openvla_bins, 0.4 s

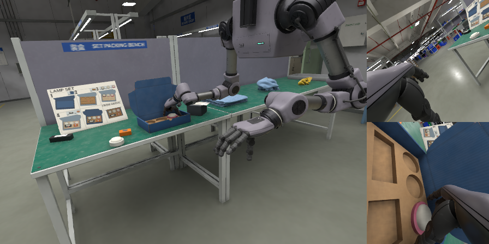R -75 -52 1296, 14 70 70, -95 -10 29, 71, tips 15 -12 123, 26 105 125, 5 44 74, -11 40 66, -27 38 59. L 157 98 597, -33 92 20, 92 26 30, 96, tips 15 12 123, 26 -105 124, 5 -106 125, -16 -106 122, -40 -102 103. Base. Camera 410, -7 -94 -33

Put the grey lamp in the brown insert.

128 110 119 128 128 128 189 128 128 128 128 128 128 128 128 128 128 128 128 128 128 128 128 128 128 128 128 128 255 128 128 128 128 128 128 128 128 128 128 128 128 128 128 128 128 128 128
